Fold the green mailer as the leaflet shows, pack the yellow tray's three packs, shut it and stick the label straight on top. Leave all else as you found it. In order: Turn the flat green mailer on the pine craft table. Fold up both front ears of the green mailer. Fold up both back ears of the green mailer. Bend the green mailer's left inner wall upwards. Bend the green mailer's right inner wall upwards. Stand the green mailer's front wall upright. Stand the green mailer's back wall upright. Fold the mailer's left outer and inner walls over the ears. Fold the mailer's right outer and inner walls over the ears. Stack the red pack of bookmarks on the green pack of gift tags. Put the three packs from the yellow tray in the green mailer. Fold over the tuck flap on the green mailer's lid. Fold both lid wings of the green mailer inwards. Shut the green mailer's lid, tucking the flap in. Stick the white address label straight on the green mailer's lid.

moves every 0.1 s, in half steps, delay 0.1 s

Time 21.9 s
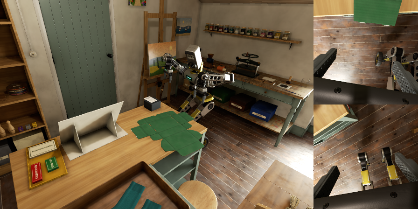C530 R539672677500600500459500591110e539629749 L602680587500600500459500591110e668637613

hold
R500498500 L500498500
R500490500e500490500 L500490500e500490500
R500480500e500478500 L500480500e500480500
R500470500e500468500 L500470500e500470500
R500464500e500464500 L500464500e500462500
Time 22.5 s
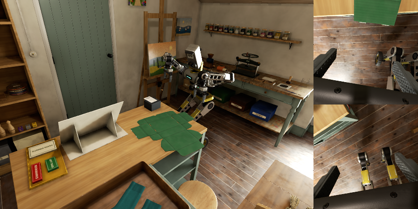C530 R539670677500600500459500591110e539627749 L602677587500600500459500591110e668635613

R500454500e502458499 L500454500e498456501
R500446500e503456498 L500446500e498454501
R500452500e502456499 L500452500e498456501
R500460500e500458500 L500460500e500458500
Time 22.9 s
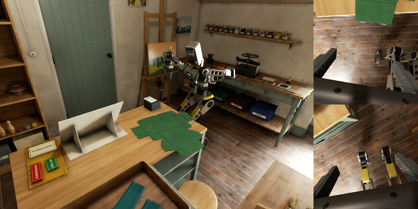C530 R539660677500600500459500591110e540618748 L602667587500600500459500591110e668626613

R500462500e498460501 L500462500e500460500
R500458500e500460500 L500458500e500460500
R500460500e500460500 L500460500e500462500
R500460500e500460500 L500460500e500460500
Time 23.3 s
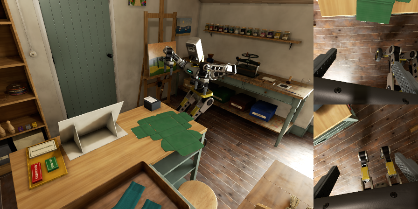C530 R539649677500600500459500591110e540607748 L602657587500600500459500591110e668615613

R500462500e498460501 L500462500e500460500
R500460500e500460500 L500460500e500458500
R500460500e500460500 L500460500e500460500
R500462500e500460500 L500462500e500462500
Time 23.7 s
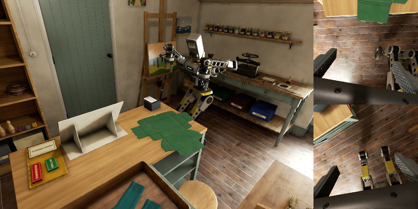C530 R539642677500600500459500591110e540600748 L602650587500600500459500591110e668608613

R500460500e500460500 L500460500e500460500
R500458500e500460500 L500458500e500458500
R500460500e500460500 L500460500e500460500
R500462500e500460500 L500462500e500462500
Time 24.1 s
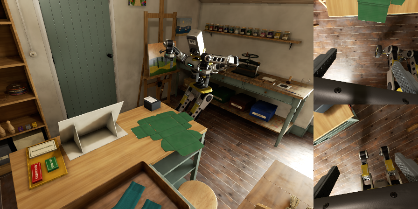C530 R539633677500600500459500591110e540591748 L602641587500600500459500591110e668599613

R500462500e500460500 L500462500e500462500
R500460500e500460500 L500460500e500460500
R500460500e500460500 L500460500e500460500
R500462500e500460500 L500462500e500460500
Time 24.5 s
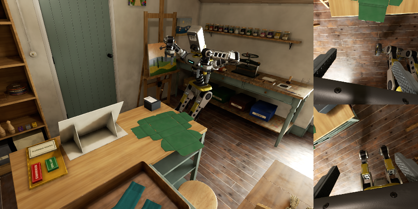C530 R539623677500600500459500591110e540580748 L602631587500600500459500591110e668589613

R500462500e500460500 L500462500e500460500
R500462500e498460501 L500462500e500460500
R500466500e496462501 L500466500e501462497
R500474500e496468501 L500476500e502470496
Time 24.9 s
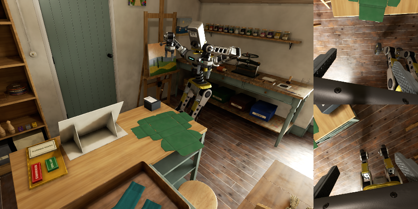C530 R539616677500600500459500591110e540574748 L602624587500600500459500591110e668582613

R500484500e498480501 L500486500e502482499
L500494500
hold
hold
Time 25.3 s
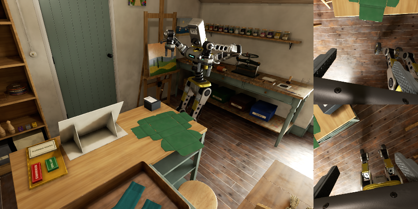C530 R539612678500600500459500591110e539569749 L602620587500600500459500591110e668578613

hold
B500500501
B499500505
B498500512
R500500500 B497500519
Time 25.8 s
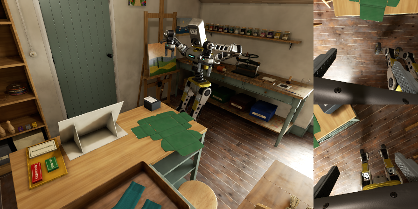C530 R539612677500600500458500591110e539569748 L603620587500600500458500591110e669578613

B496500527
R502500499 L502500499 B495500534
B493500541
L503500501 B492500548
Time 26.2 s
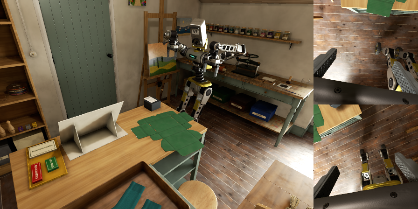C530 R547613669500600500449500586110e539569739 L620620586500600500449500586110e683578619

R502498499 B491499554
B491499559
B490499564
L502498499 B489499569
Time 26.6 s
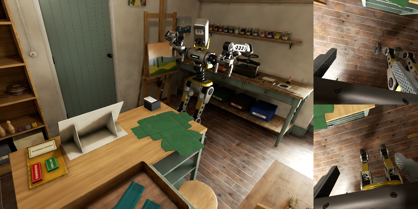C530 R560612659500600500436500577110e541569729 L645620588500600500436500577110e699578629

B489499573
B488500577
B488500580
L501500502 B487499582
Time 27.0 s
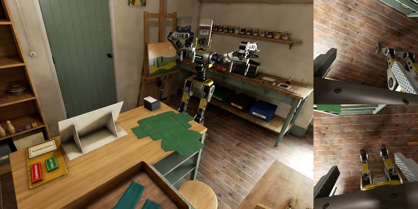C530 R584612647500600500419500559110e549569708 L684620600500600500419500558110e728578656

L501500502 B487498583
B487499583
R500500500 B487499583
B487499583
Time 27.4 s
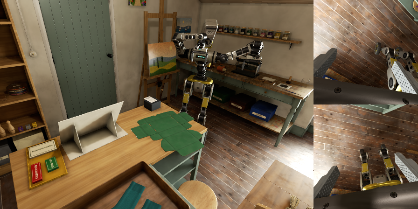C530 R610612642500600500407500536110e561569692 L719620621500600500407500536110e748578686

B487499582
B487499580
B488499577
B489499574
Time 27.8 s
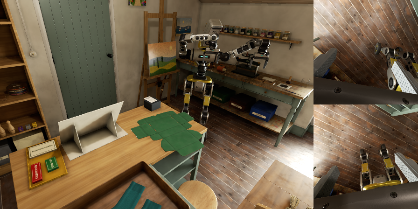C530 R633612642500600500401500516110e572570683 L743620646500600500401500515110e756578712

B489499570
B490500565
B491500560
L499500498 B491500555
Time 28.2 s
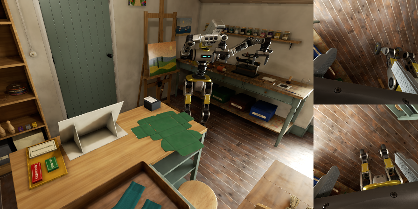C530 R654612648500600500400500495110e586570674 L761620674500600500400500495110e761578742

B492499549
R497500499 B493499542
B495500535
L499500498 B496500529
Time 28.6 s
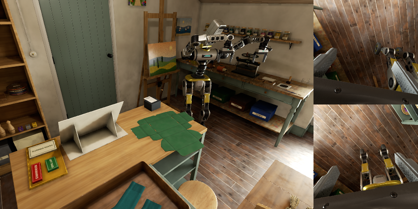C530 R667612654500600500402500481110e597569670 L770620695500600500402500481110e760578763

B497500522
L499500498 B498500514
R497500499 L498500497
B504500496
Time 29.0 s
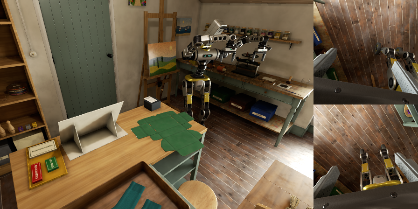C530 R673612657500600500403500475110e603570669 L773620703500600500403500475110e758578773

B513500486
B524500475
B534499464
R499502496 B544498454
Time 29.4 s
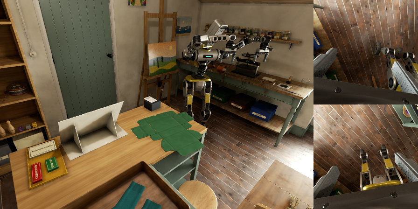C530 R669612648500600500402500480110e601570665 L772620690500600500402500480110e760578763

L499500496 B552497445
R498500497 L498500494 B558497439
B563496434
R497500499 B566496431
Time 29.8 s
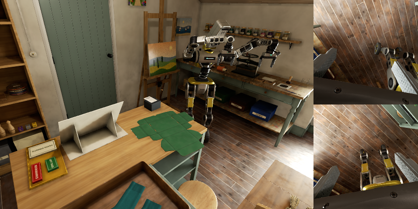C530 R655612622500600500400500497110e591569651 L763620645500600500400500497110e764578722

B567496429
B566496430
B563495433
B558496438
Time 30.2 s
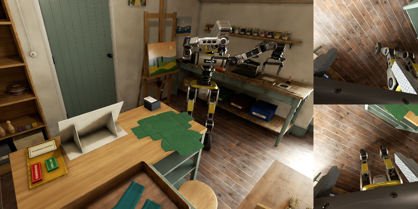C530 R631612593500600500402500518110e575569635 L742620592500600500402500518110e759577668

B552497444
B545498452
B536499462
L502498503 B526499472
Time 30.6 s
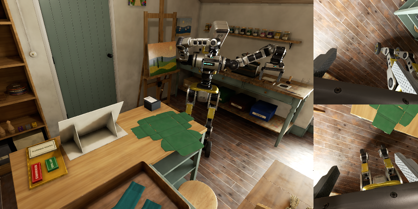C530 R607613573500600500406500535110e557570624 L716620554500600500406500535110e744577619

R504498502 L503498505 B515500483
L505498507 B506500494
hold
B500500500
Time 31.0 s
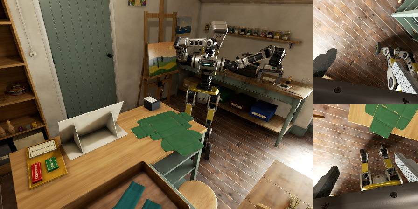C530 R603612571500600500407500538110e554570622 L712620548500600500407500538110e741578613

B502500497
B504500496
B505500495
B506500494
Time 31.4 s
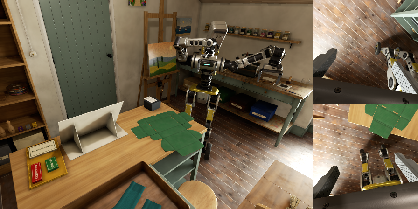C530 R602612570500600500408500539110e554570622 L710620547500600500408500539110e741578612

L500500500 B507500494
B507500493
B507500492
B508500491
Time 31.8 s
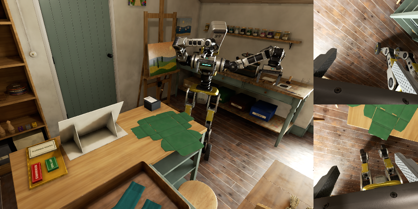C530 R598612568500600500409500541110e551570621 L706620542500600500409500541110e738578606

B509500491
B509500490
B510500490
B510500490
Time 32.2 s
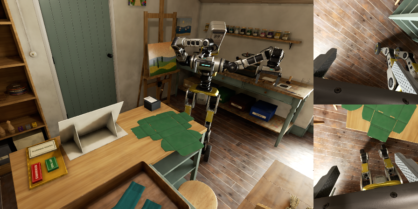C530 R594612565500600500410500544110e548570620 L701620536500600500410500543110e735578599

B510500489
B510500488
B511500489
B511500489
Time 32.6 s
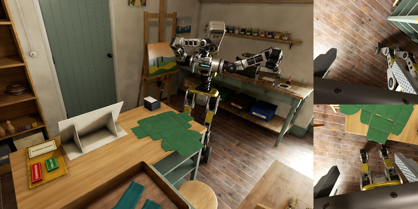C530 R589612563500600500411500547110e545570619 L695620530500600500411500546110e731578591

B511500489
B511500488
B511500489
B510499489
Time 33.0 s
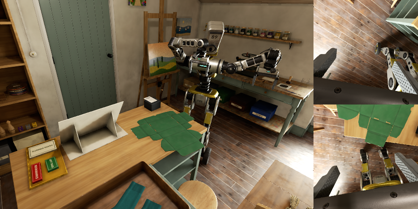C530 R583612560500600500413500550110e542570617 L688620524500600500413500549110e726578584

B509499490
B509500490
B509500491
B509500491
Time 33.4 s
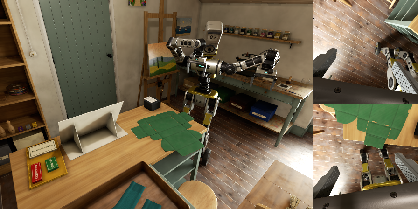C530 R579612558500600500415500552110e539570616 L682620518500600500415500552110e722578577

B508500492
B507500492
B506500493
B505500494
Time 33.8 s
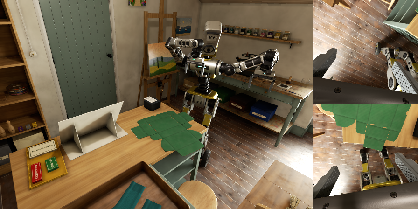C530 R575612556500600500416500554110e537570616 L678620515500600500416500554110e719578573

B505500496
B504500496
B503500497
hold
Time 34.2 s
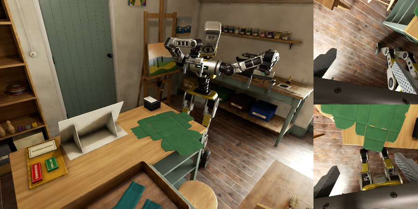C530 R573612555500600500417500555110e535570615 L675620512500600500416500555110e717578570

B501500499
hold
hold
hold
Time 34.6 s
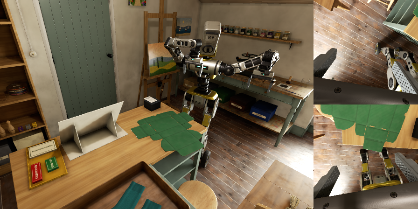C530 R572612555500600500417500555110e535570615 L674620512500600500417500555110e716578569

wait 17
R502500499499500498500
R509502496499502496500
R517506493499506491500
R528508491497510485500
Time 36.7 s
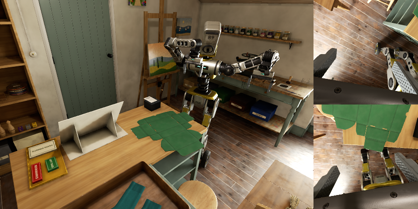C530 R573612555502600500417502556110e535570615 L674620512500600500417500555110e716578569

R535508488495514479500e496504501
R541508486495516475500e494504499
R551506482496520469500e493508497
R557504478498524465500e492510496
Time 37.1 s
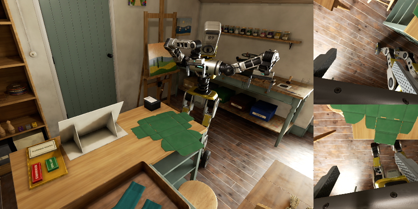C530 R582614552519598495426517565110e533572614 L674620512500600500417500555110e716578569

R564500476499528460500e491512494
R570494474500532454500e489516495
R570486471504538449500e489518495
R571476469509542446500e488518493
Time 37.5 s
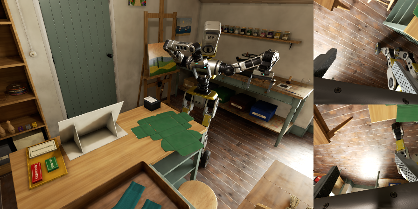C530 R596614546546588488451537579110e532575613 L674620512500600500417500555110e716578569

R567468464513544440500e488518493
R561460458516548435500e487520495
R550454453524552433500e485524493
R539446447529554429500e485524493
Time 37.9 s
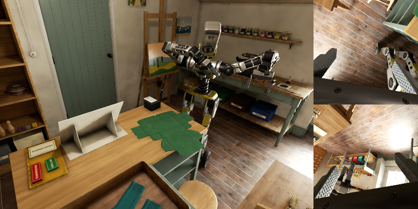C530 R610606538574562474499539592110e529579612 L674620512500600500417500555110e716578569

R525444441532554427500e485526493
R508448437537556424500e487526495
R489452430542558420500
R466460426546558418500
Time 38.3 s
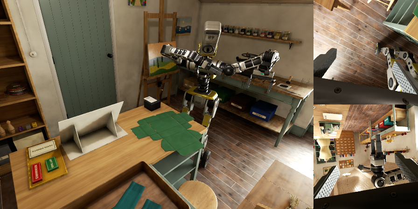C530 R615596527584531456545506589110e527583610 L674620512500600500417500555110e716578569

R448472424548558418500
R432490425550560417500
R418510430552560416500
R407530438550560417500
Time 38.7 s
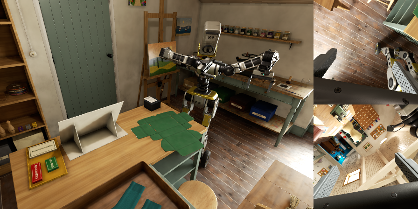C530 R602591509564502423560436548110e524590609 L674620512500600500417500555110e716578569

R399548448550560420500e489528495
R395566460549562423500e492526496
R394582476547564427500e492526498
R391598492545564431500e490526500
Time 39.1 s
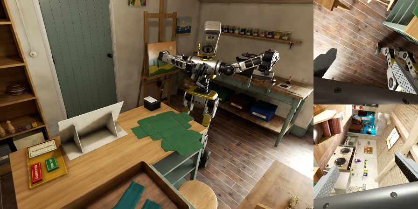C530 R580603499525508404519402496110e522597608 L674620512500600500417500555110e716578569

R368612505544570441500e483532504
R321634518550576453500e472548512
R285654536557574466500e461560524
R283666561562564474500e458564534
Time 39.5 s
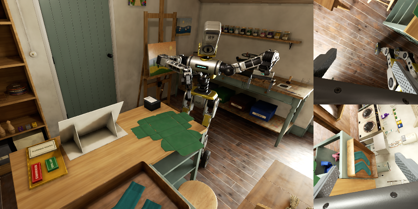C530 R553625500488535407472409469110e518603610 L674620512500600500417500555110e716578569

R312666590565552475500e462562536
R350658610563542472500e466558538
R383644619559534469500e471556539
R411628621555526470500
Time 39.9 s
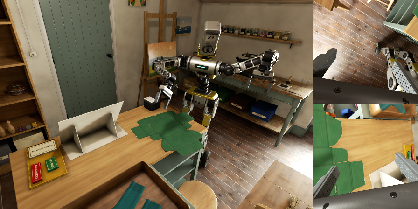C530 R509664522469580449436443449110e508620620 L674620512500600500417500555110e716578569

R438608618547520470500
R458588609540516470500
R471572595534514472500
R479556582529510475500
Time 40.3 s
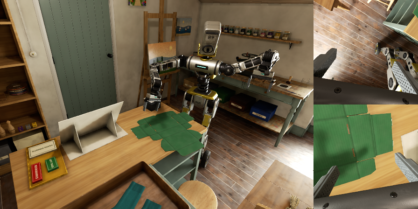C530 R497685544482596480420474445110e504626626 L674620512500600500417500555110e716578569

R487542567523506480500
R493528551516506484500
R495518532509504489500
R497510517505502494500
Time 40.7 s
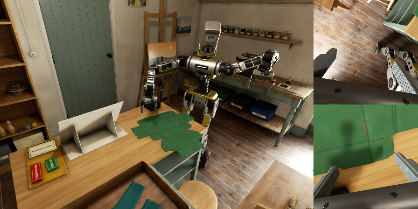C530 R494695560499600499414498448110e503630632 L674620512500600500417500555110e716578569

hold
hold
hold
hold
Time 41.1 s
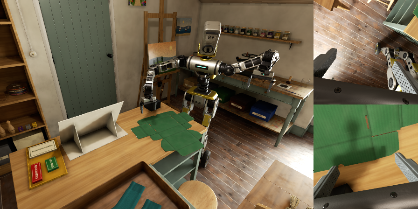C530 R494696561500600500414500449110e503630632 L674620512500600500417500555110e716578569

hold
L500502500500498500500
L501508497501496502500
L499518496502492506500
L498526494501486509500e512528492
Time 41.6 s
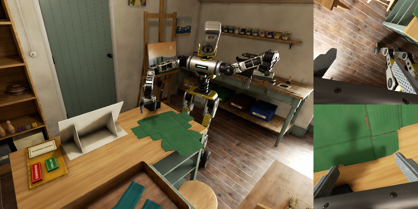C530 R494696561500600500414500449110e503630632 L674622512498600501415498552110e717579569

L495534493502482511500e514536488
L492542491506478513500e514542485
L488550489507476514500e515548483
L483558490509472516500e514556481
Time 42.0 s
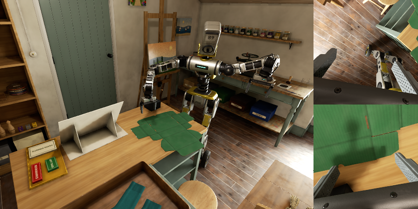C530 R494696561500600500414500449110e503630632 L673629510490599503409490540110e719585567

L476564493511470517500e513564479
L467568494514468517500e509570477
L457574493515466519500e503572476
L451578495520464518500e500582476
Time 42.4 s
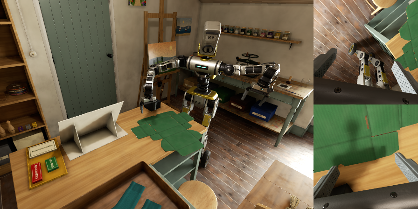C530 R494696561500600500414500449110e503630632 L667643508476597508405475517110e722599562

L444580497523464516500e490588471
L437582500525468512500e482588466
L432586503527470508500e470588467
L421582508528472505500e459586465
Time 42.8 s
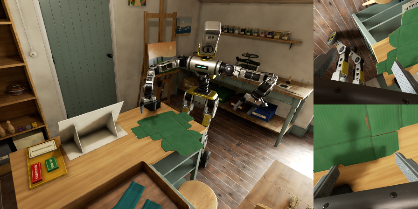C530 R494696561500600500414500449110e503630632 L652664508462591518408465483110e718622554

L411580515527474501500e449584465
L395574521527478496500e436580464
L385568527525482495500e424572463
L377560536524484493500e416564466
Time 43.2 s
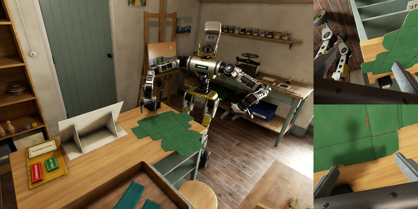C530 R494695561500600500414500449110e503630632 L630680513460586530412472462110e704640546

L372550544520488491500e410554467
L368538552515490487500e401544468
L369528556511492485500e397536473
L372520561509494484500e393526479
